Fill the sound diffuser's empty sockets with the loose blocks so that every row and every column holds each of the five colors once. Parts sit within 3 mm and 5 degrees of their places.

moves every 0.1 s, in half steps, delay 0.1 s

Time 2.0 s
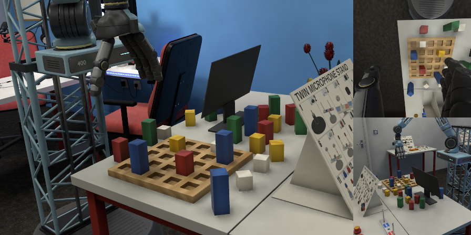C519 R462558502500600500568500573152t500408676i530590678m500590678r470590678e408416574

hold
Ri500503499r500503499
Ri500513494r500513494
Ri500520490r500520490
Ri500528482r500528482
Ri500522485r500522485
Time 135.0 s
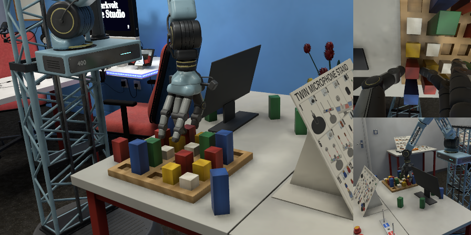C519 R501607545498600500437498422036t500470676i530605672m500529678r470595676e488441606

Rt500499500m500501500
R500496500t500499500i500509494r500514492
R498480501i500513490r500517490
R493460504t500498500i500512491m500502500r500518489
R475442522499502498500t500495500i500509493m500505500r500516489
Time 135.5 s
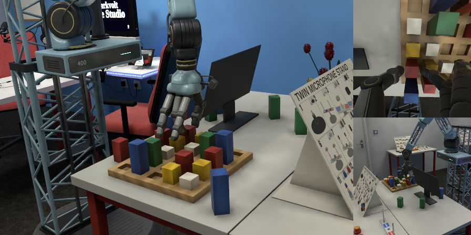C519 R501605545498600500438498422040t500468676i530612667m500531678r470606671e487440607

R456436541499504498500i500507494r500512491
R438442557498506499500i500505496r500508493
R431454569498508499500t500498500i500503497e432440552
R435464581497510497500r500502498e428444553
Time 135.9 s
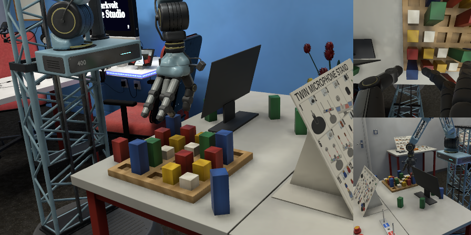C519 R493593552499600499435499424048t500463676i530622660m500535678r470623659e475428616

R443470588496512495500e427448554
R465478597496514495500r500503497e428454551
R492484603494516495500r500504496e432462546
R530494598494516495500r500504496e455476543
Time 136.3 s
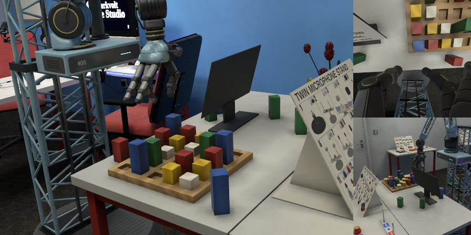C519 R481586571504600495429499430049t500463676i530624657m500536678r470622660e458416626

R558500587494516494500r500503497e484492543
R579506574494516494500e511504543
R588508567494514495500e528512544
R591514560494514495500r500503497
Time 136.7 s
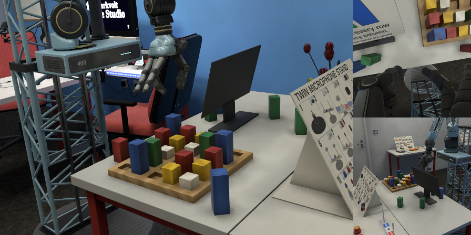C519 R492586590507599489420499439050t500463676i530624657m500536678r470620661e453413636

R593516557494514494500
R590522560494514494500r500503497
R582526563494514494500r500503497
R569534562494514494500r500503497
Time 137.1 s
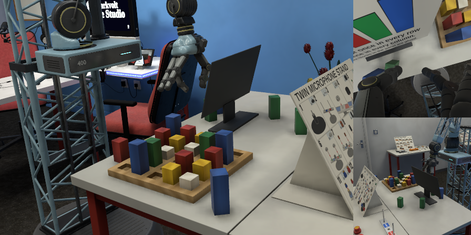C519 R511589603509598484414499448050t500463676i530624657m500536678r470618662e464420652

R552538560494512495500r500503497
R530536543496508495500
R511530524
R502516508499500498500r500506495
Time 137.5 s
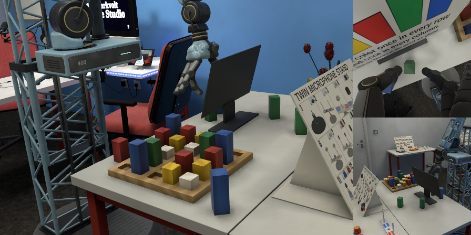C519 R523597615510597478410500456050t500463676i530624657m500536678r470616665e472430669

R501504502
hold
Rr500505496
Rr500505496
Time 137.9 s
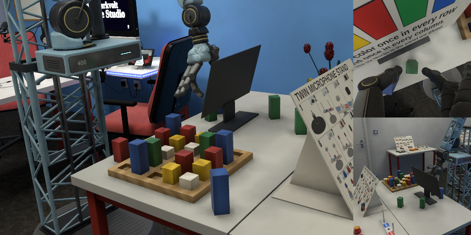C519 R523599616511597478410500456050t500463676i530624657m500536678r470618663e473431669

Rr500505496
R500508500r500504496
R501522498
R501532498t500503500m500497500
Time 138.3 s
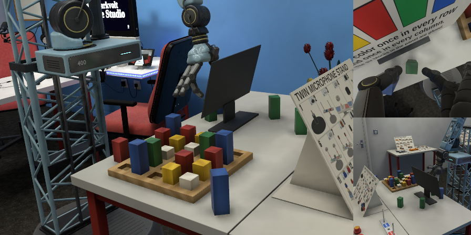C519 R523600616511597478410500456050t500463676i530624657m500536678r470623659e474431669

R502532499t500505500m500495500
R500522500
R498512501t500505500m500495500
R499506498t500505500m500495500
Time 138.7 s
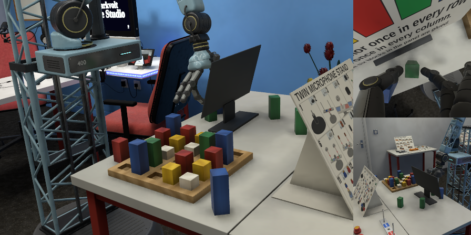C519 R524606616511597478410500456042t500466676i530624657m500532678r470624657e479435666

Rm500495500
Rt500504500m500495500
Rt500499500m500495500
R498490501t500507498i500498502m500488496r500498502
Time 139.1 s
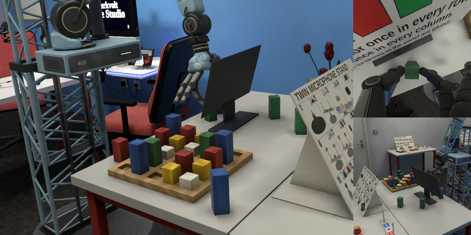C519 R524607616511597478410500456034t500470676i530624657m500527678r470624657e480435665

R498470501t500516495i500493506m500476491r500493506
R491446490500498500500t500524491m500468485
R481426472498496501500i500492506m500469486r500492506
R468422451498494501500t500523492i500492506m500467486r500492506
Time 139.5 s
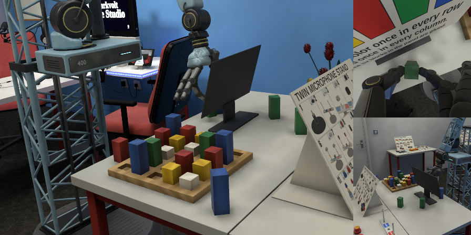C519 R523601615511597478410500456030t500471675i530619661m500525677r470620661e475431667

R455430436499492502500i500492506r500492506
R447442424497492503500i500492505r500492505
R444452419496492501500i500492505r500492505
R441460416496490501500i500492505r500492505
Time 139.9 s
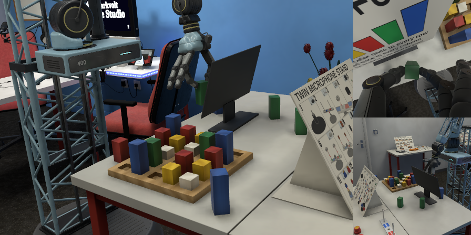C519 R515585602511597478413499451029t500472675i530610668m500525678r470611668e462420660

R440466412494490502500i500492505m500467485r500492505
R441472411494490502500i500492504r500492505
R441478416494490502500
R444482419496490501500
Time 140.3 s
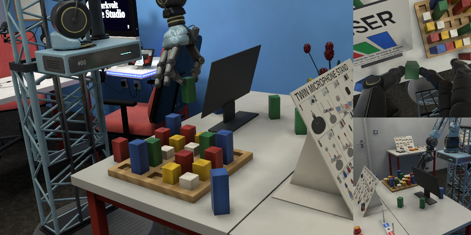C519 R502578584513596476417497444029t500472675i530601674m500525677r470601674e452413646

R451488427496492501500i500496502
R455492434496494501500
R461494441496494501500
R465496448496494501500
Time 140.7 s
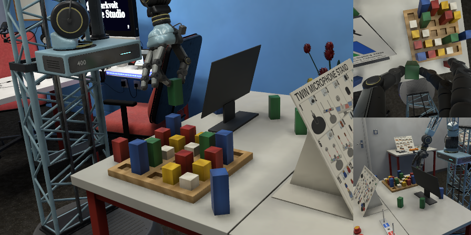C519 R491575568514596475421496439029t500472675i530596676m500525677r470598675e445409633

R467498454498494501500
R469498455498496501500
R469498455496496501500
R473500460496496501500
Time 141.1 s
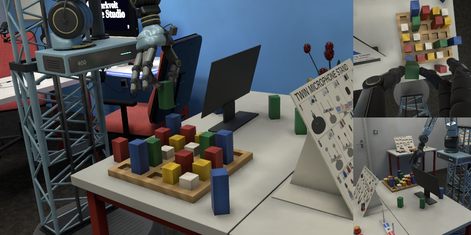C519 R484574557515595474424494435029t500472675i530594677m500525677r470598676e441408624

R474502464498496501500
R474502462498496501500
R474502462498496501500
R477502465498496499500
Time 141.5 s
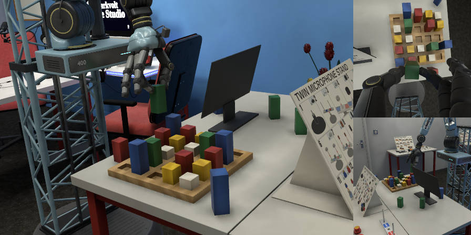C519 R478574548515595473426493433029t500472675i530594677m500525677r470598676e438408616

R477504467498496499500
R475506466500496500500
R477506467500496500500
R477506467498496501500
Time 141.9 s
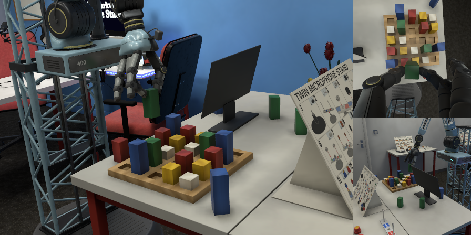C519 R473575541516595472429492430029t500472675i530594677m500525677r470598676e434408608

R477506467
R478508469498496499500
R478512469
R475512466498496499500
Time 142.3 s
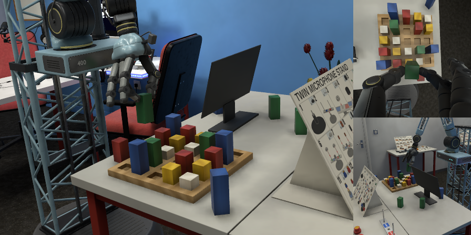C519 R469577534517594472431491429029t500472675i530594677m500525677r470598676e430409601

R477512465498496501500
R478512469500496500500
R478516469500496500500
R474524464498496499500
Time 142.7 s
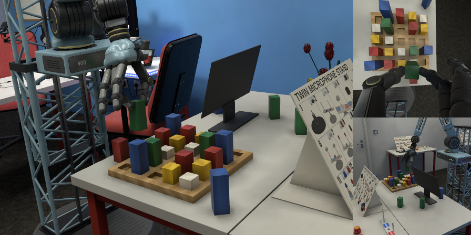C519 R464580527518594472433491427029t500472675i530594677m500525677r470598676e425411591

R474530462498496499500
R474530462498496501500
R474540464498496501500
R475560466498496499500
